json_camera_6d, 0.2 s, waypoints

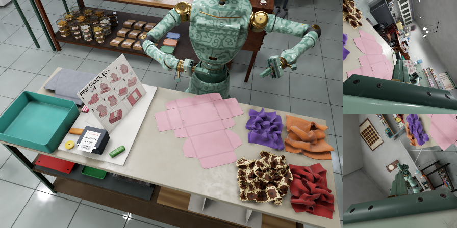R 186 -229 1330, 94 28 -21, 11 32 94, 0. L 472 -200 1265, -80 50 -32, -39 -85 -35, 0. Base. Camera 1927, 0 -62 -78
{"right": {"position": [0.186, -0.229, 1.330], "rotation": [-0.325, 0.906, -0.271, 0.112, 0.321, 0.940], "gripper": 0.000}, "left": {"position": [0.472, -0.200, 1.265], "rotation": [0.446, 0.153, -0.882, -0.392, -0.852, -0.347], "gripper": 0.000}, "base": [0.000, 0.000, 0.000]}

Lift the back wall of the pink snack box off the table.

{"right": {"position": [0.182, -0.224, 1.324], "rotation": [-0.286, 0.804, -0.521, -0.013, 0.541, 0.841], "gripper": 0.000}, "left": {"position": [0.454, -0.203, 1.265], "rotation": [0.279, -0.035, -0.960, -0.441, -0.892, -0.095], "gripper": 0.000}, "base": [0.000, 0.000, 0.000]}
